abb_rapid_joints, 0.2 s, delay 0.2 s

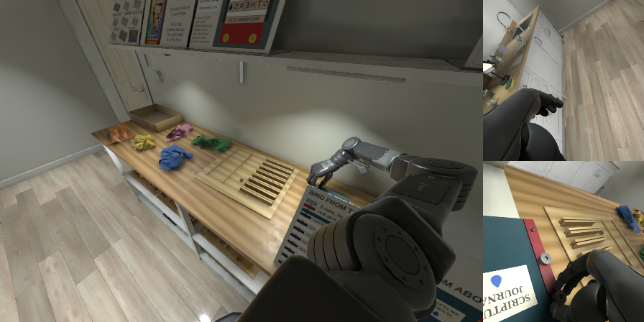R joints 109 106 -128 61 133 -77 -106, 187 -665 66, 0 0 -100, 63 77 0, 15, tips 15 31 125, 24 61 126, 6 62 126, -10 40 66, -21 39 59. L joints 98 94 -60 141 83 -105 71, 276 380 344, 0 0 -100, -87 -50 0, 96, tips 15 12 123, 21 -106 124, 4 -106 125, -13 -107 122, -28 -104 102. Torso joints 378. Base. Head -43 39. Camera 52 -60 622, 57 -53 -62, -68 -73 0
T_ROB_R: MoveAbsJ [109.3,106.3,-128.2,61.3,133.0,-77.1,-106.0], vmax, fine, tool0;
T_ROB_R: g_MoveTo 15.2;
T_ROB_R: Set_thumb [15.2,31.4,124.8];
T_ROB_R: Set_index [23.7,61.1,125.7];
T_ROB_R: Set_middle [6.1,62.1,125.6];
T_ROB_R: Set_ring [-10.2,40.0,65.8];
T_ROB_R: Set_little [-21.4,38.9,59.5];
T_ROB_L: MoveAbsJ [98.1,94.1,-59.6,141.1,83.1,-104.8,70.5], vmax, fine, tool0;
T_ROB_L: g_MoveTo 96.0;
T_ROB_L: Set_thumb [15.1,12.0,123.1];
T_ROB_L: Set_index [21.1,-105.7,124.2];
T_ROB_L: Set_middle [4.0,-106.2,125.3];
T_ROB_L: Set_ring [-12.5,-106.9,121.5];
T_ROB_L: Set_little [-28.1,-104.4,102.2];
Set_torso [378.1];
Set_base [0.0,0.0,0.0];
Set_head [-43.2,38.5];

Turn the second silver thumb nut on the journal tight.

T_ROB_R: MoveAbsJ [106.0,112.3,-122.8,69.2,130.3,-67.3,-91.9], vmax, fine, tool0;
T_ROB_R: g_MoveTo 0.0;
T_ROB_R: Set_thumb [15.6,44.9,120.3];
T_ROB_R: Set_index [22.7,56.9,124.3];
T_ROB_R: Set_middle [6.1,57.9,123.5];
T_ROB_R: Set_ring [-10.3,40.0,62.9];
T_ROB_R: Set_little [-20.4,38.9,56.6];
T_ROB_L: MoveAbsJ [98.2,94.3,-59.5,141.2,83.2,-104.8,70.5], vmax, fine, tool0;
Set_base [-0.1,0.0,0.0];
Set_head [-43.0,38.5];
